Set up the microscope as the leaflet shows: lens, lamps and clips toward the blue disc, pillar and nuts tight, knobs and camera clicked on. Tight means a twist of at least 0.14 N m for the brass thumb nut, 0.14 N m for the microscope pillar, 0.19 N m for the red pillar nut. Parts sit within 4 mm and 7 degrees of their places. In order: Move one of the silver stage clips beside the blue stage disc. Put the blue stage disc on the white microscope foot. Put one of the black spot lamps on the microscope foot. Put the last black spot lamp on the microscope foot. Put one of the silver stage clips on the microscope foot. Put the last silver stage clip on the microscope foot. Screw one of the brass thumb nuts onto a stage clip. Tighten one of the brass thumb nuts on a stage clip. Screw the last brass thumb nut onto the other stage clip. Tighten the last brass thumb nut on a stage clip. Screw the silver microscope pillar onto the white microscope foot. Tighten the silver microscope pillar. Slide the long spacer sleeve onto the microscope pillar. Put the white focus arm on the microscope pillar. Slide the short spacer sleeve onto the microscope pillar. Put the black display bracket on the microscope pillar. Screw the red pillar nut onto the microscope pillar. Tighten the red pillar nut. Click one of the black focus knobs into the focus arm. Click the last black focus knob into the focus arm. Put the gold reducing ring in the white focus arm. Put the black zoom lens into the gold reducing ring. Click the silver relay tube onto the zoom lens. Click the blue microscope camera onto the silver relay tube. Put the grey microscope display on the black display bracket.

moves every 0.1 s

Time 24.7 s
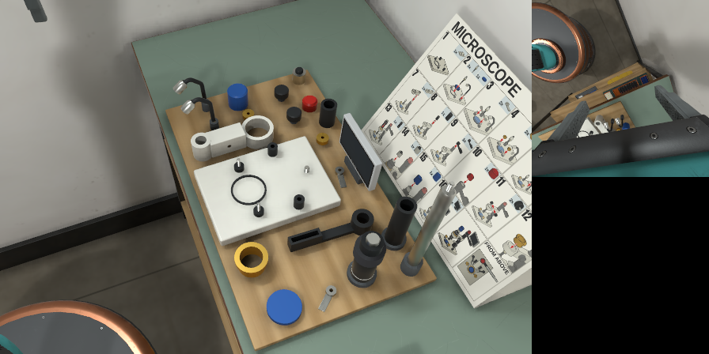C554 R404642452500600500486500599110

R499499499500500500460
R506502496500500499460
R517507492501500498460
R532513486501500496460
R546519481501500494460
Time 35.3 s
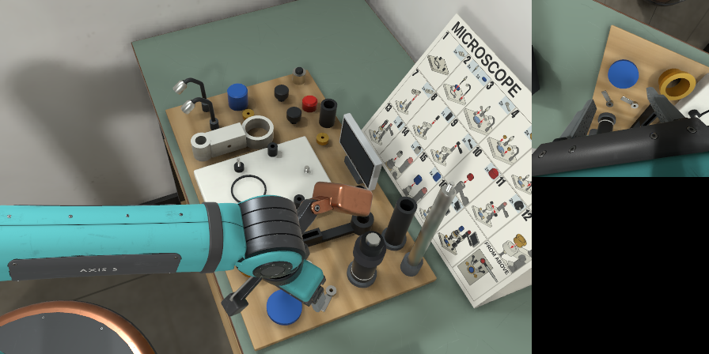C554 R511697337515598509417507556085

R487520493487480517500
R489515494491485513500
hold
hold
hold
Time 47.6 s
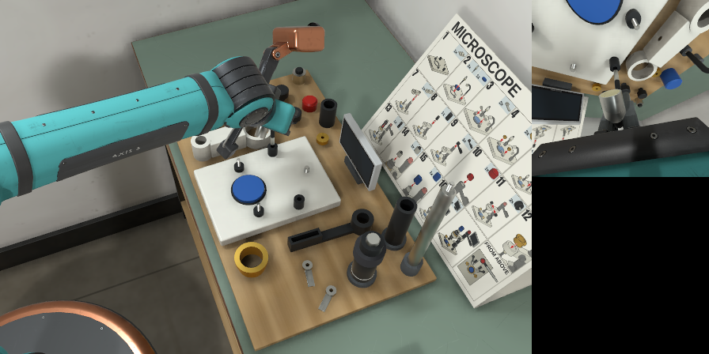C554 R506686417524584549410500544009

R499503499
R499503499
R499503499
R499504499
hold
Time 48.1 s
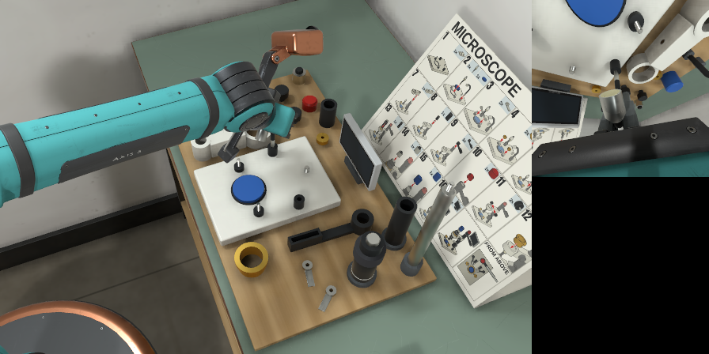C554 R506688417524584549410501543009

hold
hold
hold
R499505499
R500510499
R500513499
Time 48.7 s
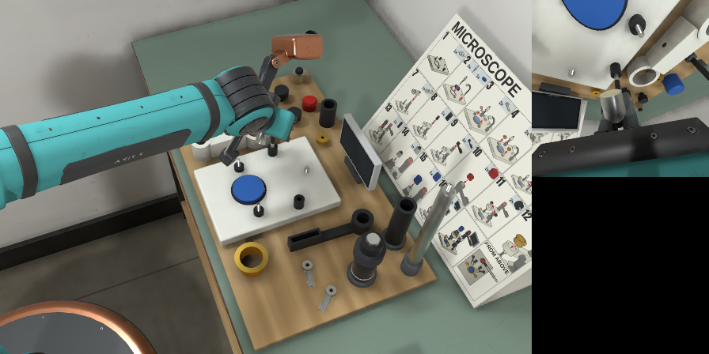C554 R506690417524584549410501543009

R500510499
R499506499
hold
hold
R499500499499500500512
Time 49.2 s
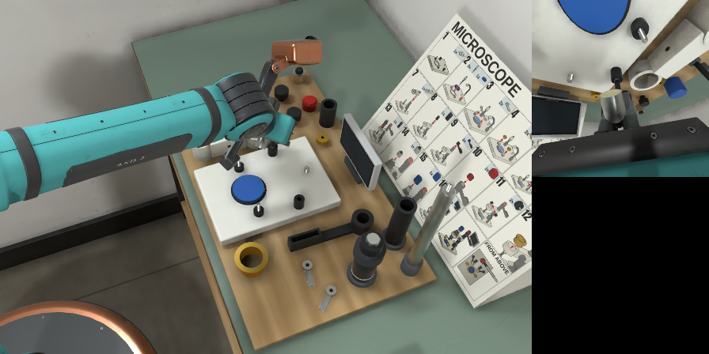C554 R506693417524584549410501543009

hold
hold
hold
R499496499500500500512
R496489494
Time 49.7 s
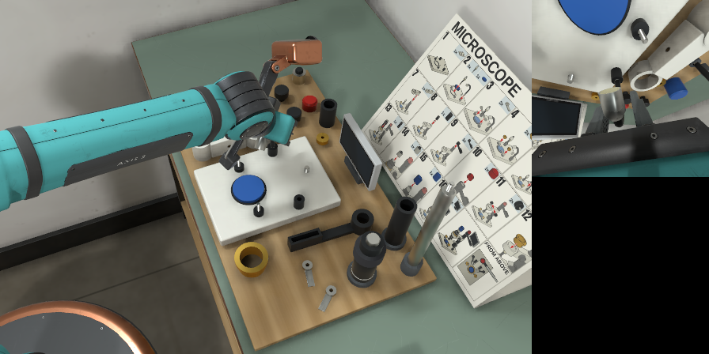C554 R506693417524584548410501543033

R493478489501501500500
R491461486501505500500
R488450488501509500500
R483450497501515499500
R475458506501519499500
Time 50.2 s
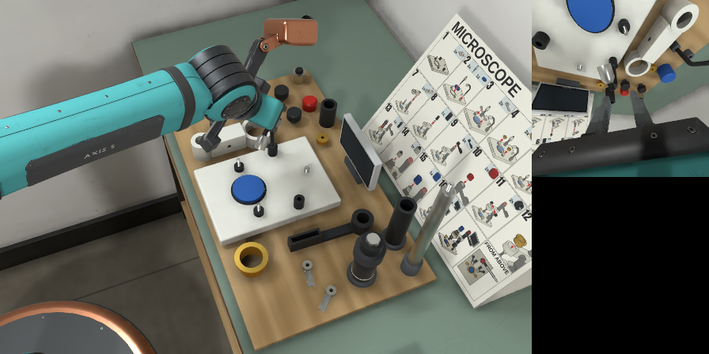C554 R501676413530584546416501554033

R468474517501521499500
R462488524501522499500
R457501530501522499500
R454508533502522499500
R453513534502522499500
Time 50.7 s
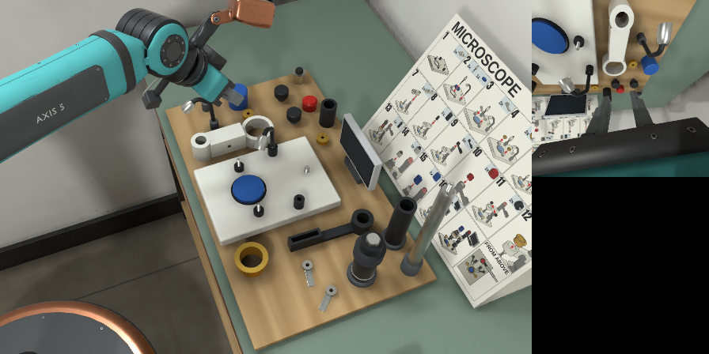C554 R484673425545582535438501579033

R455518532502522499500
R463527526501521499500
R472533518501519500500
R483532510501514500500
R492526504501509500500
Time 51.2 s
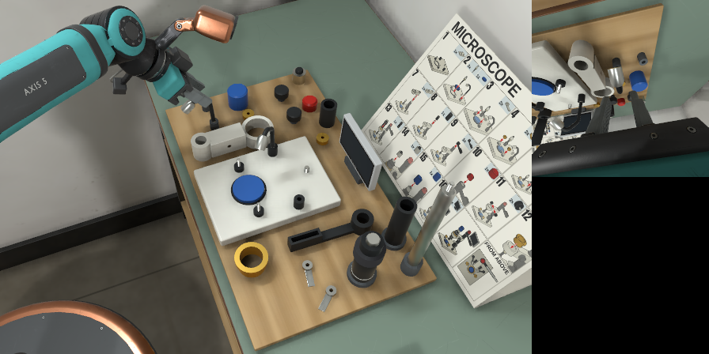C554 R471686434554581522462500592033

R497514500
hold
hold
hold
R503505501499500500488
R508511503499499500500
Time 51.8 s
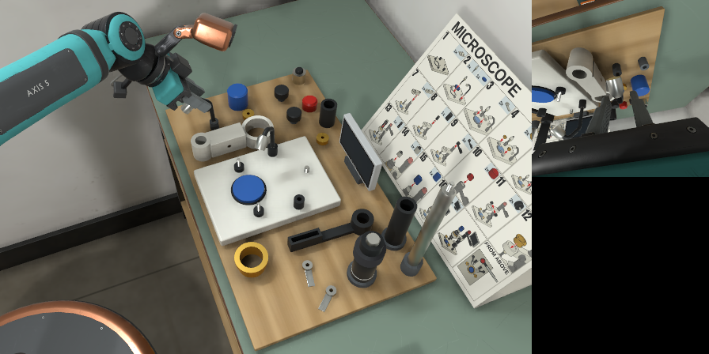C554 R471689434554581521464500593027

R512518504
R513520504
R511517503
R508513503
R505507501
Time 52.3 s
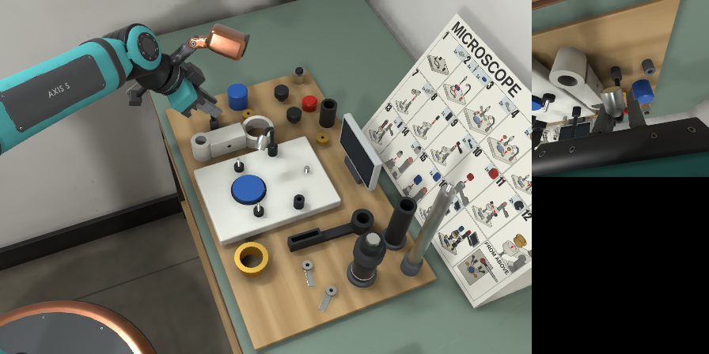C554 R476697436554582521463501593021

R502503500
hold
hold
R499498499500500500480
hold
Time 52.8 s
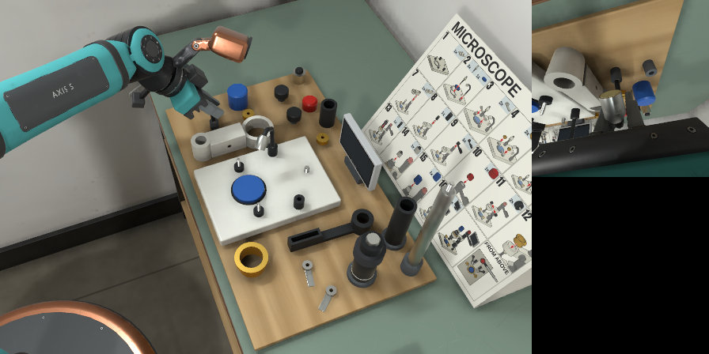C554 R477698437554582521463501593009

hold
hold
R499492499
R499481499
R502468491500502500500
R506460476500506500500
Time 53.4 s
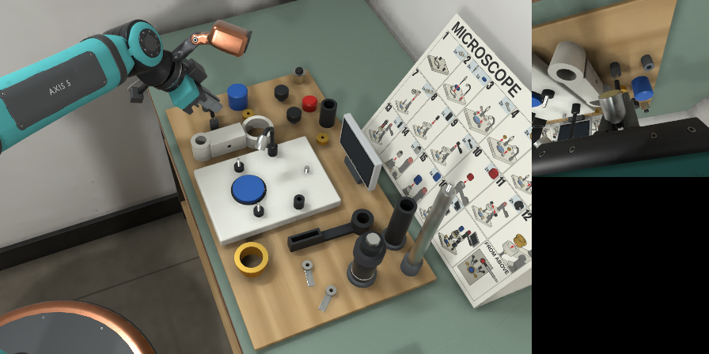C554 R477693436554582521464500593009

R513459459500509500500
R517462448500511500500
R522469444500513501500
R527477442499514501500
R531487441499514500500
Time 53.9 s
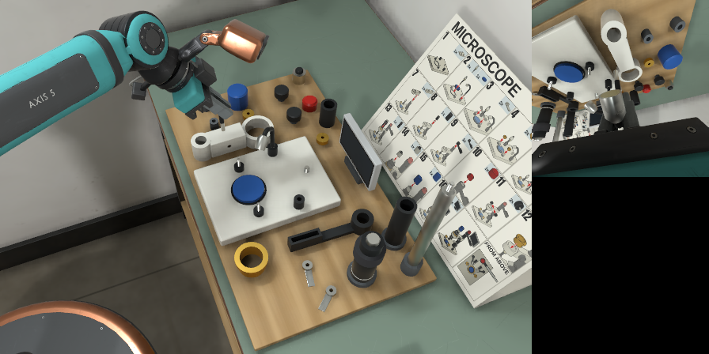C554 R485678416555582512479499598009

R534496441499513500500
R536504443499514500500
R539510445499515500500
R541512451499517500500
R542513458500519500500
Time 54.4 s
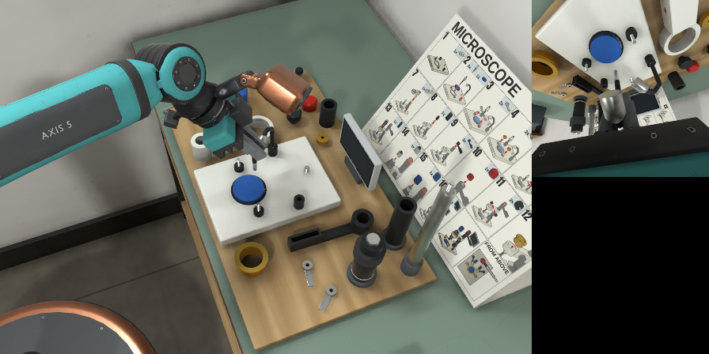C554 R501680392556583500500500600009

R540512468500522501500
R538511477500523501500
R533508484499521501500
R527507489499518501500
R518504494499513500500
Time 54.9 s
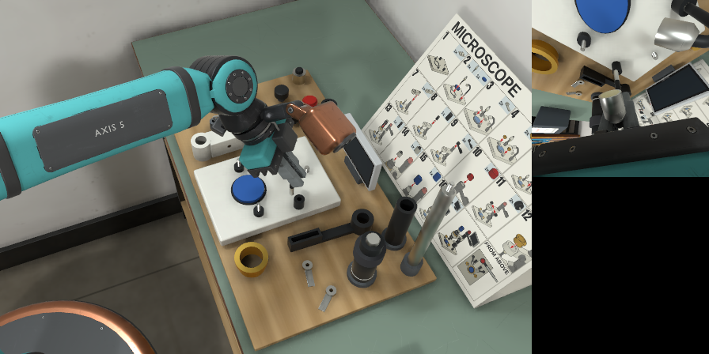C554 R517685382552584484530500595009

R509501496
hold
R500498499500501500500
hold
hold
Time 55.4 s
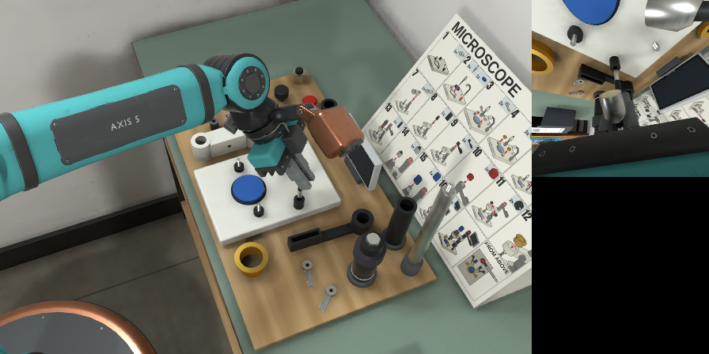C554 R519685382551584480537500593009

R499501499
R499502499
R499503499
R499503499
R499503499
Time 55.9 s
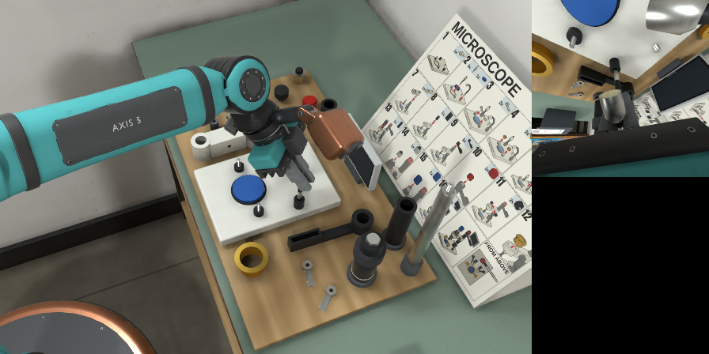C554 R519687382550584480537500593009

R499503499
R499502499
hold
hold
hold
R499505499
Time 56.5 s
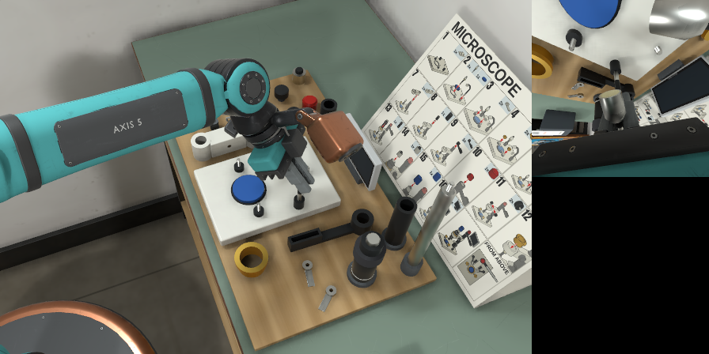C554 R519688382550584480537500593009

R499511499
R499513499
R499511499
hold
R499502499
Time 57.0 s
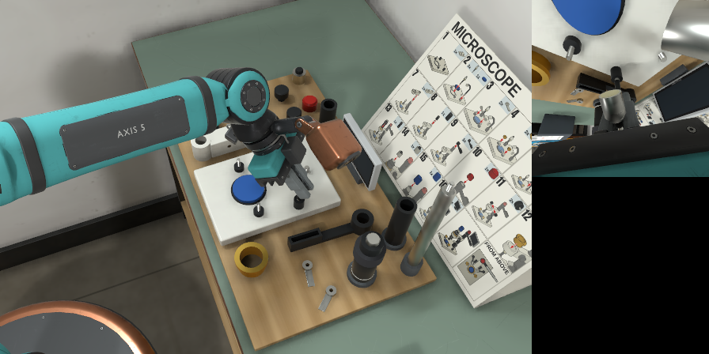C554 R519692382551584480537500593009

hold
hold
R499499499499500500512
hold
hold
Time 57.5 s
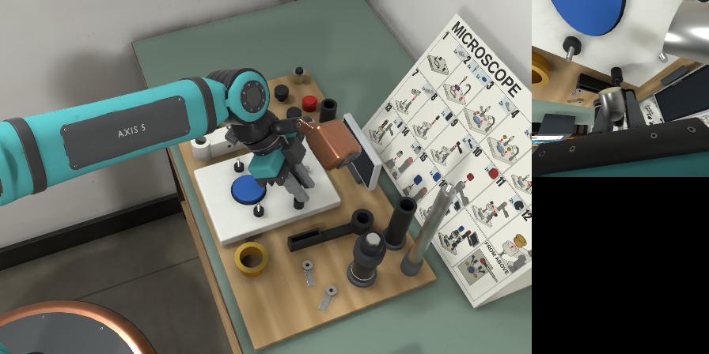C554 R519693382551584479537501593021

hold
R497494501501500500519
R492486503
R487472503500501500500
R485457503500503500500
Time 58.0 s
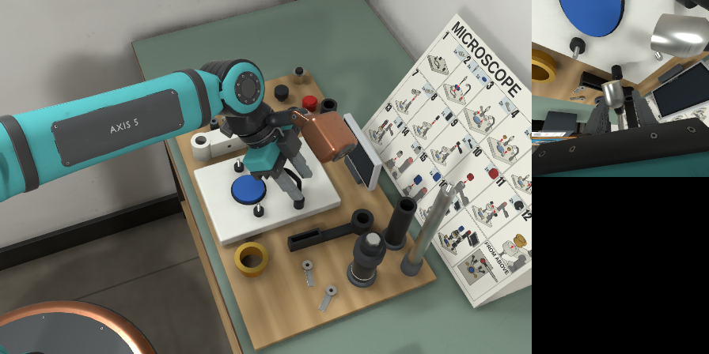C554 R517687383550584479537501593040

R489454493500507501500
R497462477501512501500
R506483461501516502500
R512505453501516502500
R515523450501515502500
